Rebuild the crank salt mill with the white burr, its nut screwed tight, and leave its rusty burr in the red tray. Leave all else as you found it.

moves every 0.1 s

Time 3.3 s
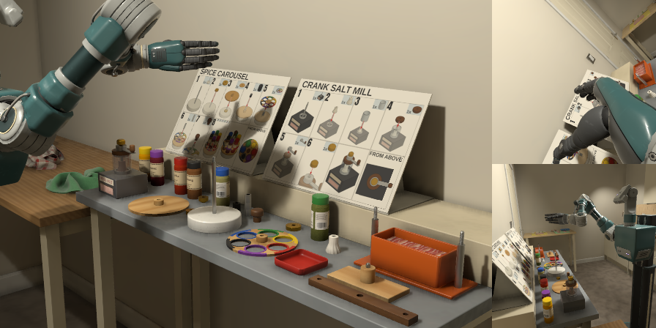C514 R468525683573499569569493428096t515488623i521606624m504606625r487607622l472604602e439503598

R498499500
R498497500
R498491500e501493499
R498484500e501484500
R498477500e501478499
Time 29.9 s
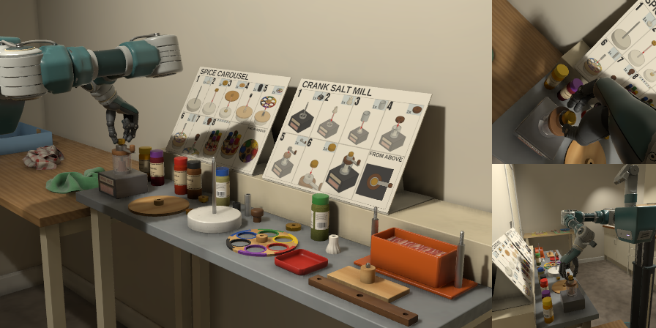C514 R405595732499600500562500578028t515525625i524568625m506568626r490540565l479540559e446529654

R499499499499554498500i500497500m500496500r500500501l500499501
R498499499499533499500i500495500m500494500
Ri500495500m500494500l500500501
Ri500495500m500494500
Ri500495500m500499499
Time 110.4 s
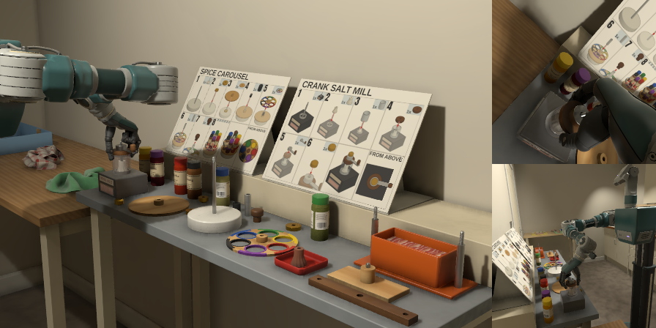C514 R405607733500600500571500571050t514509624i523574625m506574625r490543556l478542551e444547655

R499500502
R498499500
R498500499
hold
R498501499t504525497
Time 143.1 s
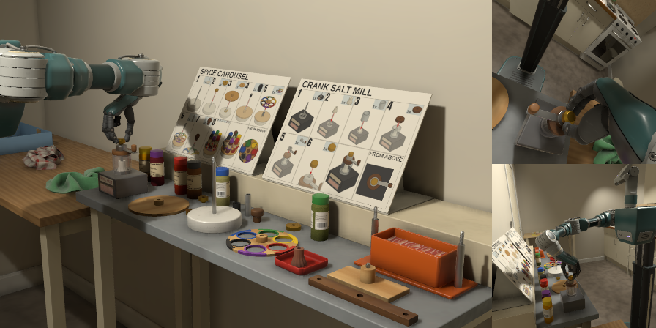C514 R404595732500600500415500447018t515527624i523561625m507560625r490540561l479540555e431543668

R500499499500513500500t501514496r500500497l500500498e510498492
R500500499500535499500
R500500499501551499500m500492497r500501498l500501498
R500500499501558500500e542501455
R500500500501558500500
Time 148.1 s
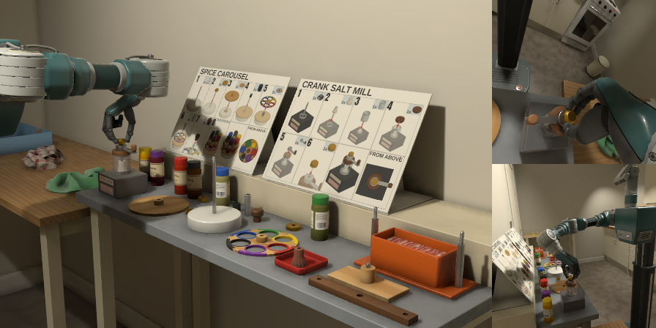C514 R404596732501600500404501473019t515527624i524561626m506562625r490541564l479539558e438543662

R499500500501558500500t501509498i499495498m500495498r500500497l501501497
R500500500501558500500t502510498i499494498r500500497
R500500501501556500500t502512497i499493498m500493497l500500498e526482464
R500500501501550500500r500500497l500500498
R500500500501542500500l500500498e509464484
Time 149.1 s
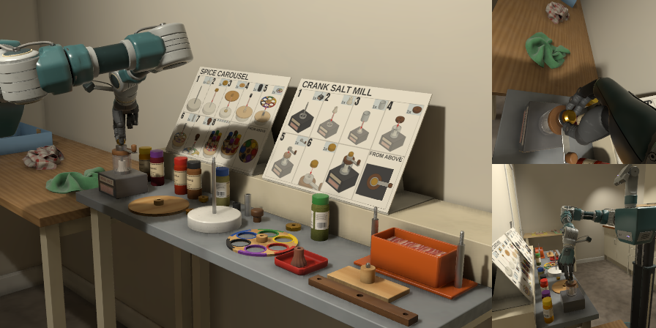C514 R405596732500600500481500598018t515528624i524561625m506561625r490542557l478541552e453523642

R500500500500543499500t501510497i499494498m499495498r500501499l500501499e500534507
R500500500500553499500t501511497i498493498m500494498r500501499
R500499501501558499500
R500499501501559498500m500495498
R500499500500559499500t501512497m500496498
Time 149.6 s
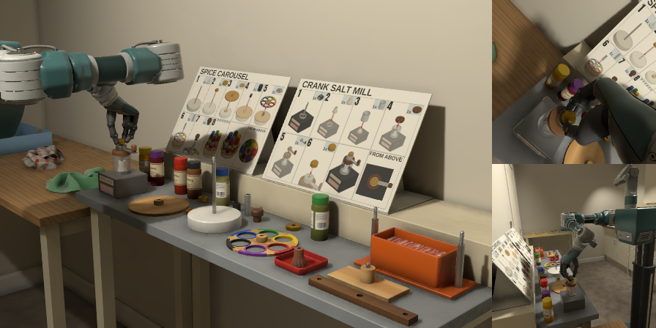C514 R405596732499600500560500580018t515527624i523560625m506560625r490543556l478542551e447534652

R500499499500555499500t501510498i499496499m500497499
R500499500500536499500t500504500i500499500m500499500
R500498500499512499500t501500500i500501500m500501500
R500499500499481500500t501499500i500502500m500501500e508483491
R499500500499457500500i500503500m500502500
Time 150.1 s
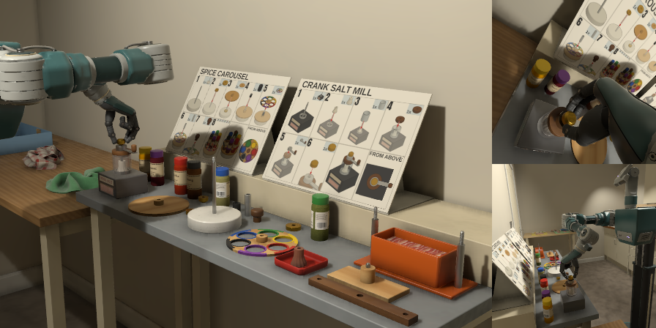C514 R405596732500600500587500548022t514524625i523561625m506561625r490543556l478542551e440535660

R499500500499444500500t501499499i500503500m500503500e531488463
R498500499499441501500i500503500
R498500499500444501500e524496465
R497501500500449501500e518492471
R497500500500454501500t500501500i500503500m500504500r500500503l501498502
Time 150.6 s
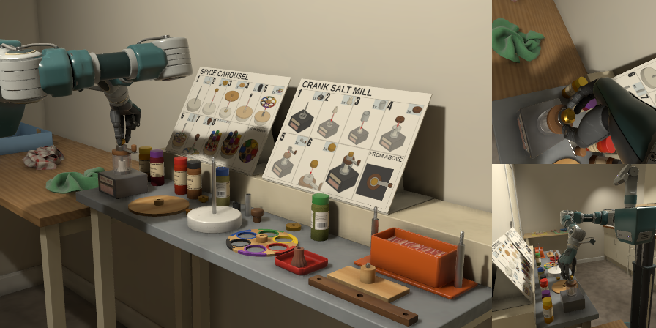C514 R405596732501600499503501600026t515523624i523565625m506564625r490543556l478542551e453530644

R496499500500458501500t500503500r500499504l500499503e507496487
R497499500500461502500r500497505l501498506e505501491
R498499501501462502500r500498505l500500504
R498500501501463502500r500499505l500500502
R498499500500463501500l500500502e498521506
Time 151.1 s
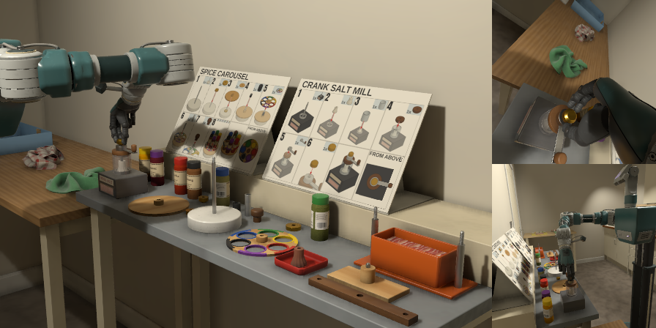C514 R405596732500600500440500580026t515526624i523567625m506567625r490540564l478540557e455533641

R497499499500462501500r500500502
R496499500500456501500r500500502
R497500499500449501500r500500501l500500501e480520530
R498499500500444500500
R498499499500442500500
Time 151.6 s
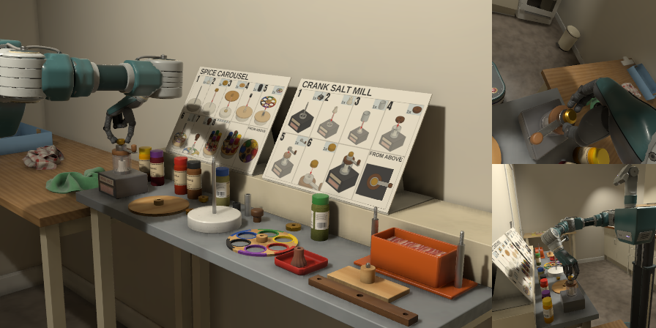C514 R405596732500600500402500518026t515526624i523568625m506567625r490540566l478540559e447543652

R498499499500441500500l501499501
R498499498500444500500i500498500m500499500e454497546
R498498499499463499500t500503500i500496500m500496500
R499499499t499498500i500496500
Rt499499500i500496500m500496500
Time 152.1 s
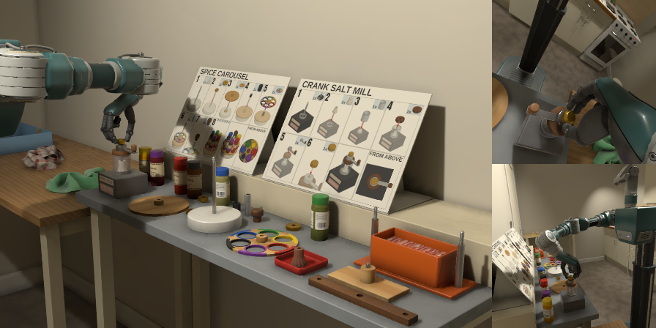C514 R404596731500600500415500447024t515525624i523564625m506564625r490540566l479539560e431543668

Ri500496500m500496500
Ri500496500m500496500
Ri500495500m500498500
Rt500503500i500499500m500499500
R500500500500501500500t501508499i499497499m500498499r500500498l500500498
R500500500501517500500t501513497i499495497m500495497r500500497
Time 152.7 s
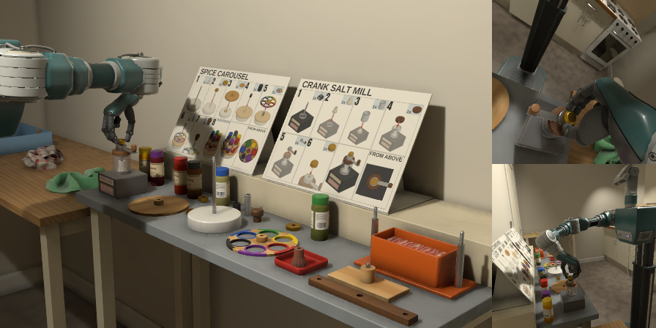C514 R404596731500600500415500447021t515526624i524561626m506562625r490540566l479539559e431543668

R499500500501539500500t501513497i499493497m500494497l501500497e533503471
R499500500501553500500t501513497i499491497m500493497r500500497
R499500500500558500500r500500497l501501497e539498458
R499500500500558500500r500500497
R500500501501557499500r500500497l500500498e528482462
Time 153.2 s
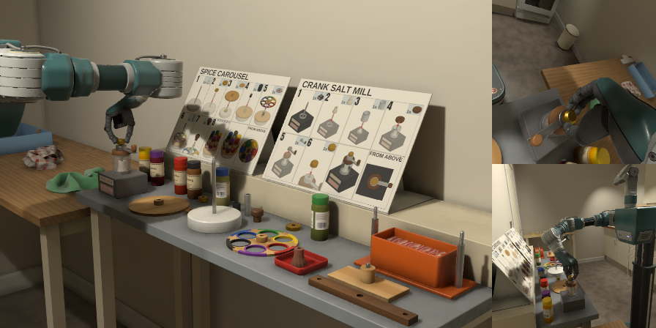C514 R404596732501600499404501529018t514527624i524560625m506561624r490540561l479540555e449542650

R500500501501551500500i498493498r500500497l500500498e520472471
R500500500501543500500
R500500501501538499500
R500500500501536499500r500501498l500501498
R500500500501534500500e497474499
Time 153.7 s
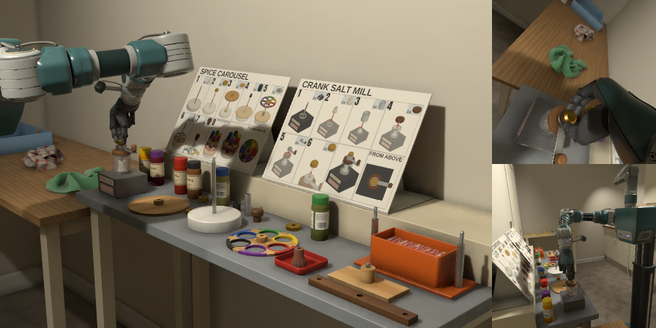C514 R404596732501600500451500587018t515527624i524561625m506561624r490540558l479540552e454526642

R500500500500533500500e498493501
R500500500499534500500t501511498i499493498m500494499r499502499l500501499e501516502
R500500500500541499500t501512497m500494498e501531505
R500500500501549499500t501513497i499492498m499493498
R500500500501555499500r500501499
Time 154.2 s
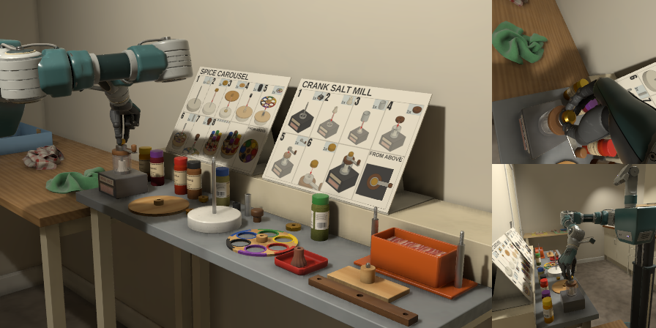C514 R405596732500600500517500598018t515527624i524560626m506560625r490542556l478542551e453532644

R500500500500558499500
R500500500500559499500e470506540
R500499500500558499500t501513497i498494498m500496498r500501500
R500499499500543499500t501506499i499498499m500498499
R499499500499521499500t501500500i500501500m500501500r500499500
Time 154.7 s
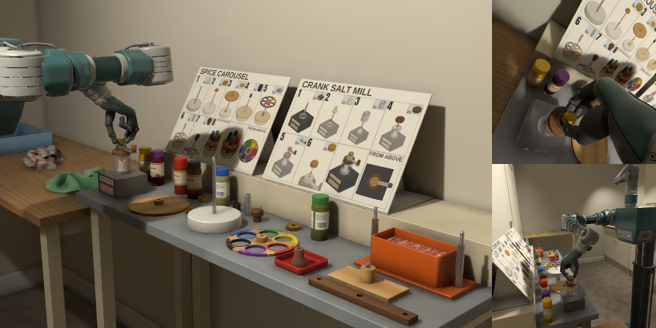C514 R405596732500600501590500543018t514526624i524559625m505559625r490543556l478542551e440536661

R499499500499490499500t501500500i501502500m500501500r500499500
R499500500499462500500t501499500i500502500m500502500e519480479
R499500500499446501500t501499500i500503500m500502500
R499500499499442501500t500497499i500504500m500504500e531489460
R498499500500444501500
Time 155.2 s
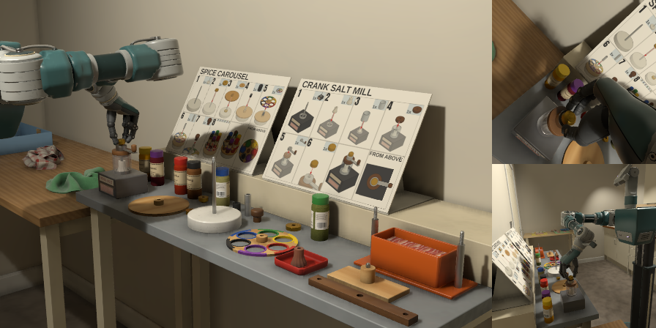C514 R405596732500600499551500586025t515523625i524563625m505563625r490542556l478542551e448531651

R497500500500448501500t500499500i500503500m500503500r500500501l500500501e520494469
R496501499500452501500t500502500i500504500m500503500r500499504l501497503e512492479
R497500500500457501500t500504500m501503500r500499503l501498505e508492485
R498500500500461501500r500499506l500499503
R498499501501464502500l500500502
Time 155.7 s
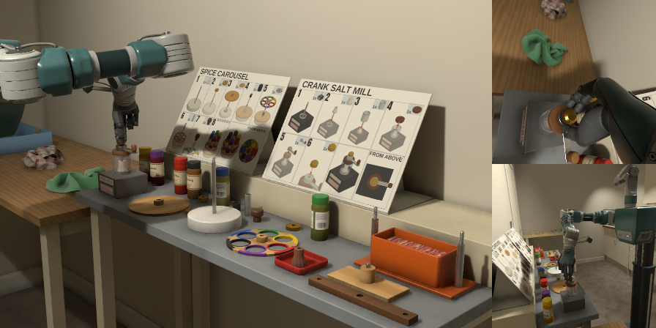C514 R405596732501600499473501596028t515524624i524568625m506567625r490541560l479539555e454528641

R497499500500464502500l500500503
R497499500500464501500r500500502
R497499500500463501500r500500502l500500503e496522508
R497500499500458501500r500500502
R497499499500451501500r500500502
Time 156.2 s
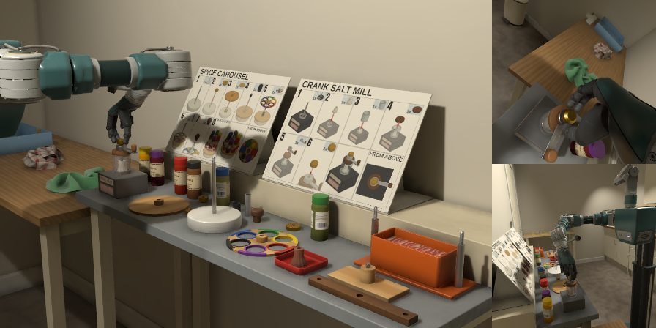C514 R405596732500600500419501559028t515525624i524568625m506568625r490541565l478539558e453538644

R498500499500446501500l501500501e475519535
R498499499500443500500
R498499499500441500500
R498500499500441500500e453498547
R499499499500454500500t500504500i499495500m500496500
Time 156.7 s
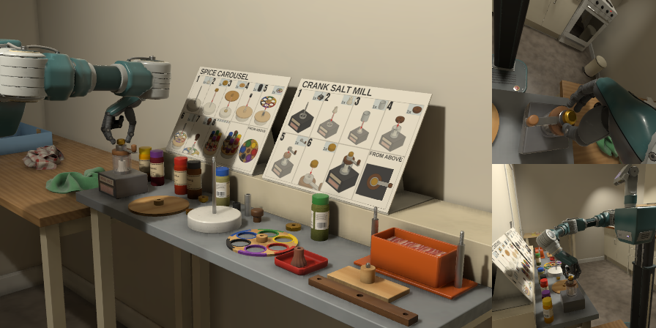C514 R404596732499600500403499474028t515525624i524568625m506568625r490541566l479539559e436544664

R499498499
Rt500499500i500495500m500495500
Ri500495500m500495500
Ri500495500m500495500
Ri500494500m500501500
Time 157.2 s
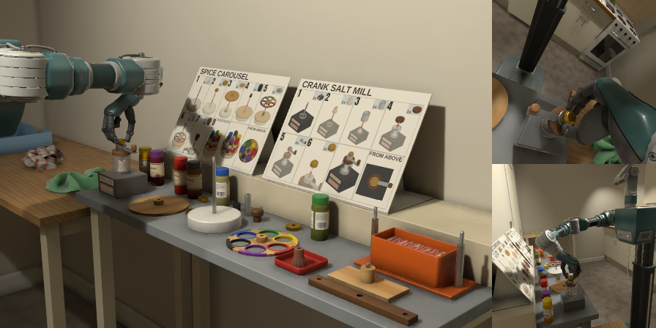C514 R404596731499600500415500447022t515524624i524561626m506562626r490541566l479539559e431543668

R499500500500500499500t500504499i500498499m500499499
R500500500500512499500t501510498i499496498m500496498r500500498l500500498
R499501500500534499500t501511498r500500497e527502477
R500501500500551499500t500507499m500497499l501500497
R500500500500558500500t500508499i499495499m499496499r500500497e541500455
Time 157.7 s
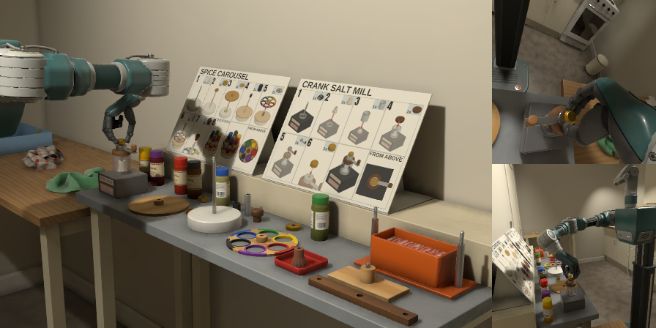C514 R404596732501600500401501484019t515527624i524561625m507561625r490541563l479539557e440543660

R499500500501558500500t501509498i499494498m499495498r500500497l501500498
R500500501501557500500t502510498i499493498l500500498e530486459
R500500501501552500500t502512497i498492497m500493497r500500497l500500498e521473470
R500500501501545500500l500500498
R500500500501539499500r500500497l500501498e505466489
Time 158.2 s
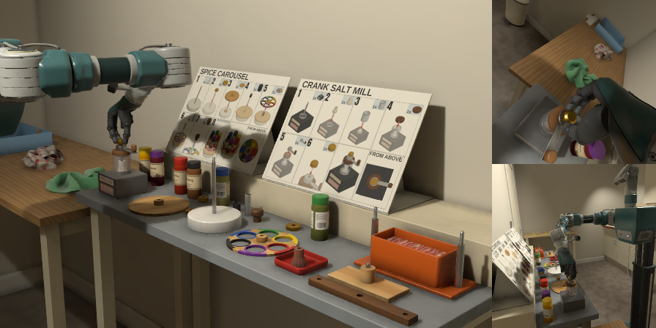C514 R404596732500600500429500570018t515527624i524560625m506561625r491540560l479539554e454534643

R500500500501536499500t502512497i499493498l500501498
R500500500501534499500
R500500500500533500500r499501499l500501499e498490501
R500500500500534500500e502513500
R500501500500539500500e501531505
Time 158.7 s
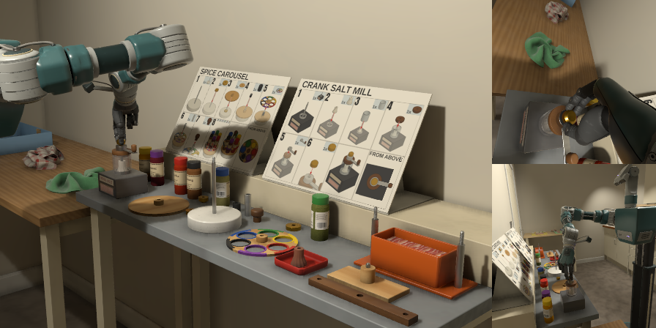C514 R404596732500600500481500598018t515527624i524560625m506561625r490541557l479541552e454525642

R500500500500548499500r500501499l500501499e494527515
R500500500500554499500
R500500500501557499500
R500499500501558499500r500502499e470504540
R500499500500559499500e466501541
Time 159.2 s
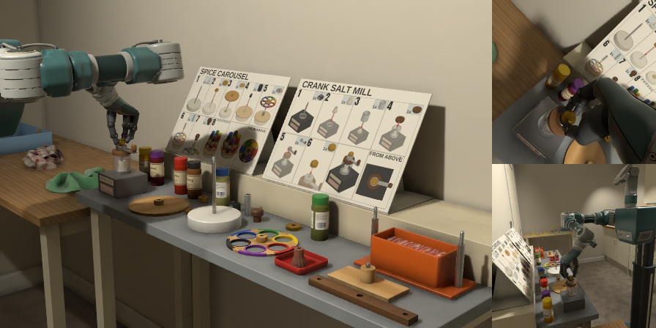C514 R405596732499600501560500580018t515527624i524560625m506560624r490542556l478542551e446533654

R500499500499547498500t500507498i499497499m500498499r500501500e469498533
R499499500499526498500t500501500i500501500m500501500r500499500
R499499500500497499500t501500500i500502500
R500499500499468501500t502499500i500503500m500502500r500499500e519491480
R499500500499448501500t502499500i500503500m500502500
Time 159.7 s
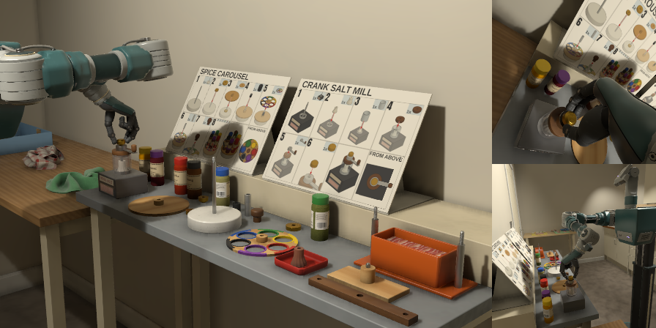C514 R405596732500600500583500556022t515524624i524561625m506561624r490542556l478542551e441532659

R499500500499441501500t501499500i500503500m500503500e531495462
R498501499500443501500
R498500500500447501500t499499499e521497468
R496501499500451501500e513491477
R496499500500456501500t499501500i500504500m500503500r500498503l500499501e508489484
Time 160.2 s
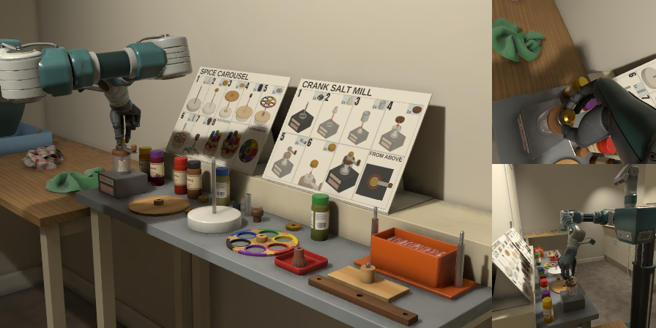C514 R405596732501600499503501600027t515522624i524564625m506564624r490542556l478542551e453529644

R497499500500461501500t500503500r500498506l501498505
R498499501500464502500t500503501m500503501l500499504
R498499501500464502500l500499503
R498499500500464501500r500500502l501498503e500520502
R497500499500463501500t500501500r500500502l501498503
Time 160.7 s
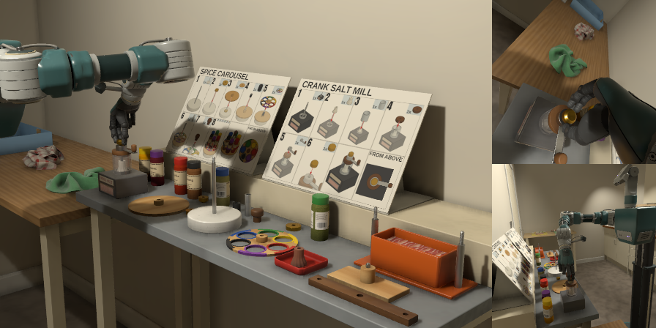C514 R405596732501600499446501584028t515525625i524568625m506568625r490540562l478540555e455532642

R497499500500459501500r500500502e492525514
R497500499500453501500r500500502l500500502
R497499499500447501500r500500502
R497500499500443501500e468513541
R498499499500441500500l500501501
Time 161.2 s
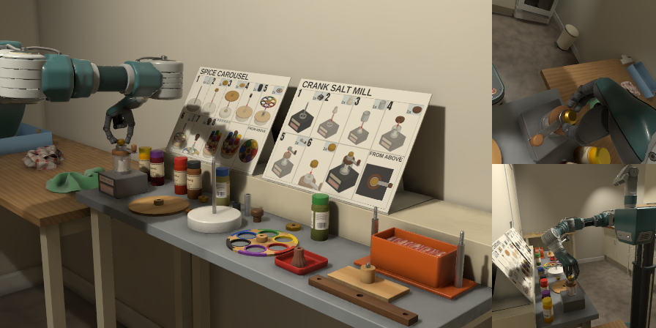C514 R404596732500600500400500509027t515526625i524568625m506568625r490540565l479538559e446543654

R498499499500441500500
R498499498499450500500t500505500i500496500m500495500e456496541
R499499499499472499500
R500499499500492498500t499501500i500496500m500495500
Ri500496500m500495500
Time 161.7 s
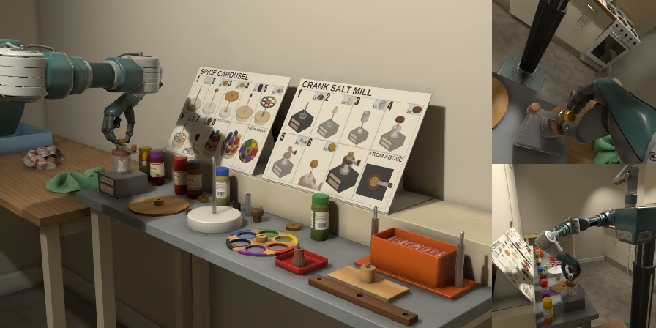C514 R404596732499600500416499446022t516526625i524564625m506563625r490540566l479539560e431542668

Rt499500499i500496500m500495500
Ri500495500m500499499
Ri500495500m500500499
R500500500500509499500t500507499i499499500m500496499
R499500500500530499500t500512497i499497498m500493498r500501498l500500498
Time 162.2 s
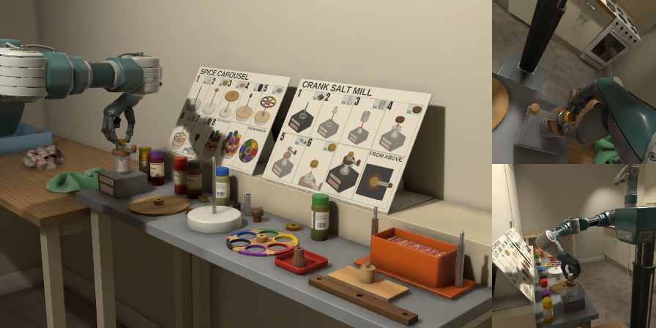C514 R404596731500600500415500447021t515525624i525560626m506562625r490540566l479539560e432542668

R499500500501548500500t501513497i498496498m499492498r500500497l501500497e538505466
R500500500501557500500i499495498
R499500500501558500500t501513497i499494498m499492497r500500497l501501497e537494458
R499500501501557500500t501514497i499493498r500500497
R499500501501554500500m500491496l500500498e523473468
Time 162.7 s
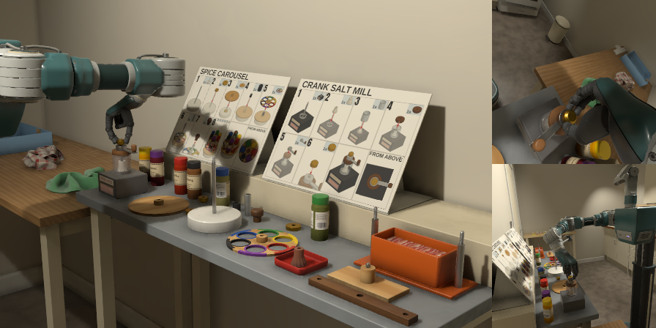C514 R404596732501600500408501540018t515528624i524561625m506560626r490540561l479540555e451541648

R500500501501547500500t501515496r500500497l500500498
R500500501500539499500l500500498e505464489
R500500501500536499500m500492497r500501497l500501498
R500500500501535499500
R500500500501534500500e498484499
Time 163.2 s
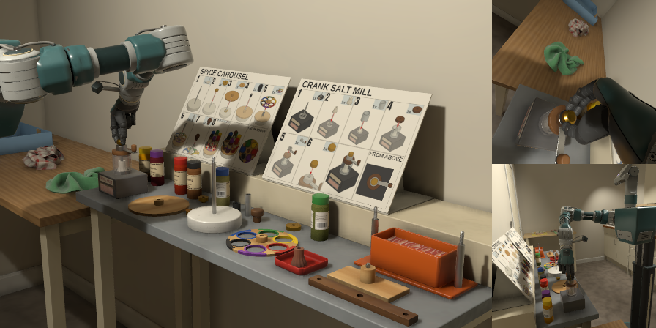C514 R404596732501600500452501588018t516527624i524560625m506560626r491541558l479541553e453522643

R500500500500533500500t500515496r499501499l500501499e501511501
R500501500500537500500e503529502
R500500500500546499500e497527511
R500500500500553499500r500501499l500500499
R500500501500557499500
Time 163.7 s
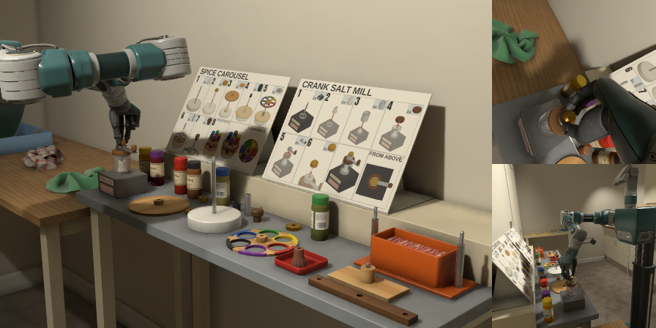C514 R405596732500600500529500596018t516527624i524560625m506560626r490542556l478542551e451531647

R500499500501558499500e472504538
R500499500500559498500
R500499500500550498500t500509498i499497499m500495498e468499535
R500499500500530499500t500502500i500499500m500499500
R500499500500504500500t502500500i500501500m500501500
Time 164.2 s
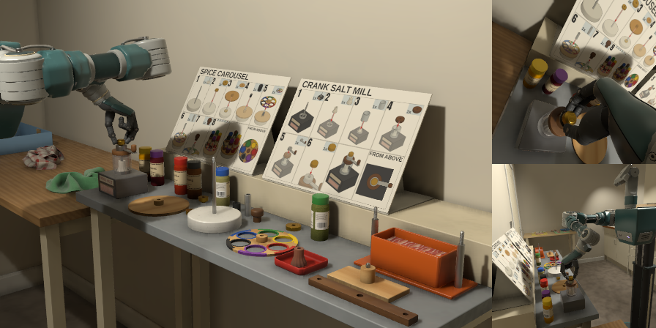C514 R405596732501600501592499540019t513525625i524559625m507560626r490542556l478542551e438532662

R499499500499474501500t502500500i500503500m500502500
R499500500499452500500t502499500i500503500m500502500e527490470
R499500500499442500500t501499500i500504500m500503500
R498500499499442501500t500497499i500504500m500504500
R498500499499446501500e523498466
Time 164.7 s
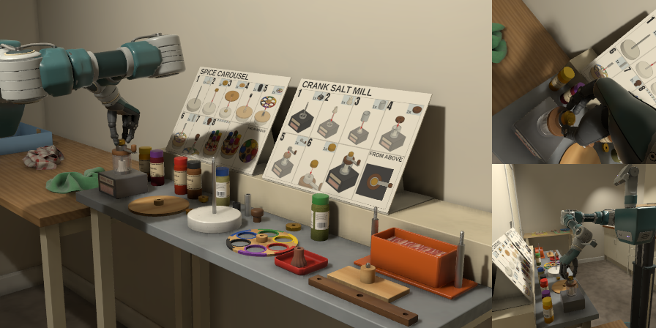C514 R405596732501600499549500587025t515523625i524563625m507563626r490542556l478542551e449529649

R497500499500450501500t500499499i500503500m500504499r500499502l500499501e514490476
R497500500500456501500t500503500i500503500r500499504l500499504
R497499501500461502500t500504500i500502500l500499503
R497500500500463502500t500504500m500501500r500499506l501499505
R498499500501464501500
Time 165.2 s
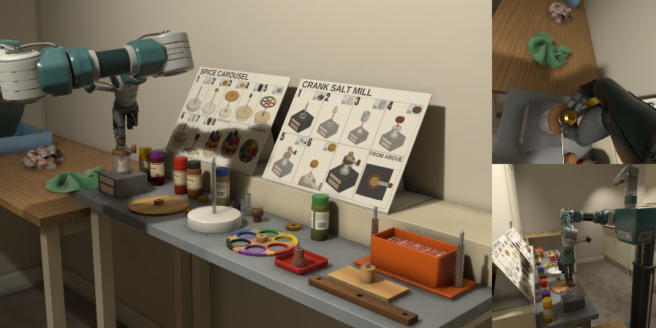C514 R405596732501600499466501594028t515524624i524568625m507568625r490541561l478540555e454528642

R497499500501464501500r500499505l500500503e502532500
R497499500500463501500r500500502l500500502e498547504
R497500500500460501500r500500502e491554511
R498500499500453501500t499501500e482544523
R497500499500454501500t499503500i500497500m500497500l501499501
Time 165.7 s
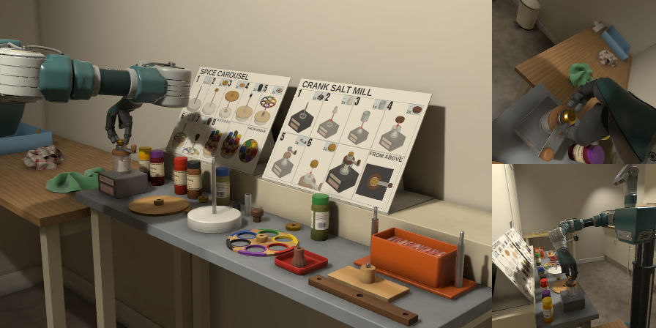C514 R404596732500600500419500558027t516525624i524568625m507568625r490540565l478540558e451548645

R497499500500472500500t500499500i500496500m500496500
Rt500499500i500496500m500495500
Ri500496500m500495500
Ri500496500m500495500
R499500500i500496500m500495500
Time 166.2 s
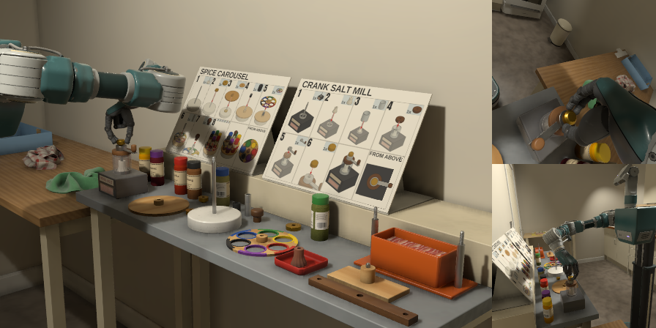C514 R404596732500600500404500528023t515524624i524562625m507562625r490540566l479539559e448550650

Ri500495500m500501500
R499500500500501500500t500502500i500499500m500499500
R499500500500504500500t501511498i499497499m499495498r500500499l500500499
R499500500500506500500t501519495i498493497m499491496r500500497l500500498
R499500500500507500500i498492497m499491496l501500497
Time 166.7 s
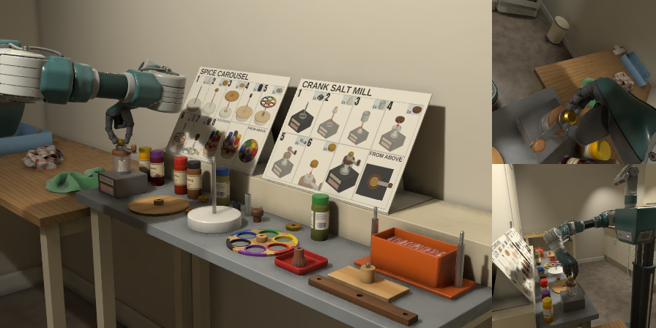C514 R404596732500600500405500531019t515526624i524560625m506561625r490540565l479539559e449550649

R499500500500509500500t501518495i499491497m500490496r500500497
R499499501500517499500t502518495r500500497l501501497
R499500501500524499500t502519495i498491497m500490496r500500497
R499500500500528499500t503520494i498491497m499489496r500500497l500500498e511491484
R499500500500528500500t503521494r500500497l500500498
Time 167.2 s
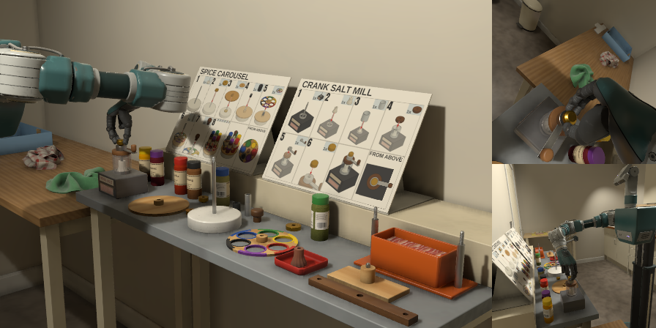C514 R404596732500600500421500561017t514527624i524559625m507560625r491540560l479540554e453548643

R500500501500528499500t503522493i498490496m499489495l500500498
R500500501500529499500t503524492i497489496m499488495r500501498l500501498
R500500501500529499500t504524492
R500500501501528500500t504525492i497488496m500488495r499501499l500501499e503487497
R500500501500528500500r499501499l500501499
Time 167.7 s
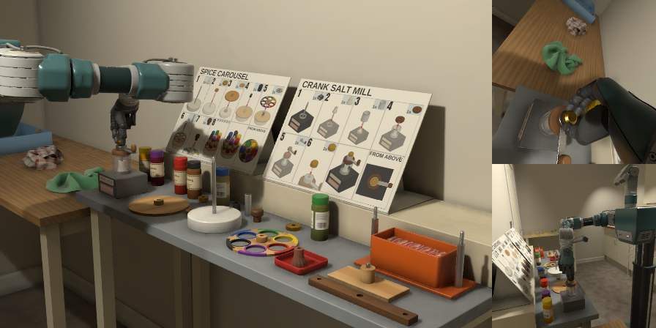C514 R404596732500600500459500591016t514527624i523559625m506559625r490541557l479540552e456542639

R500500501500526499500
R500500501500516499500t504525491i498488495r500501499l500501499
hold
hold
R500500500499511500500t506526491r500502499
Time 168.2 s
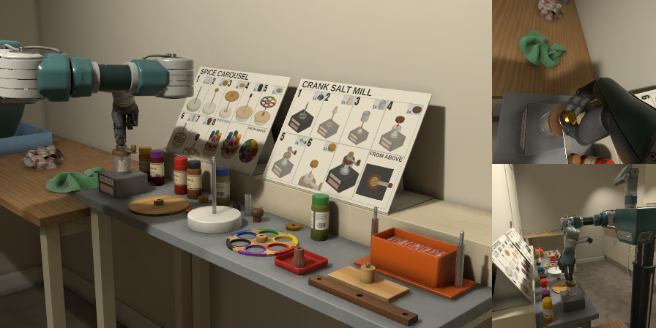C514 R404596732500600501481499598016t513527624i524558625m507559625r490542556l478542551e455541640

R500500500499521500500
R500500500500527499500
R500500500500527499500
R500500500500528499500
R500500500499528499500
